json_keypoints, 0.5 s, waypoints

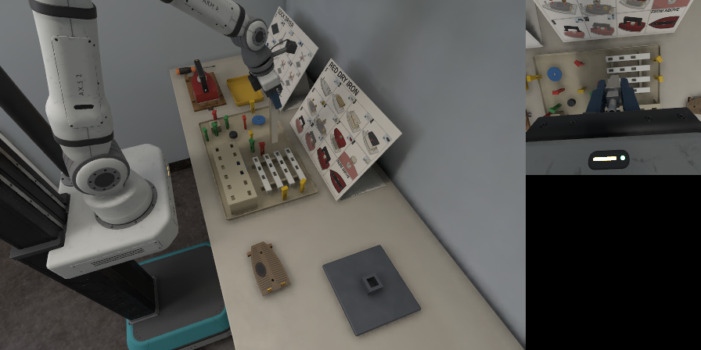R 537 133 289, 30 1 -95, 2 -100 0, 21. Base. Camera 306 -519 811, 16 60 -78, 95 -31 -4
{"arm": {"points": [501.1, 131.3, 403.3, 536.7, 153.2, 288.9, 537.5, 111.8, 288.7]}, "base": [0.0, 0.0, 0.000]}

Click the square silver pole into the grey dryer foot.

{"arm": {"points": [527.5, -78.3, 388.4, 563.5, -67.2, 274.0, 563.7, -87.5, 273.9]}, "base": [-0.1, 0.0, 0.000]}
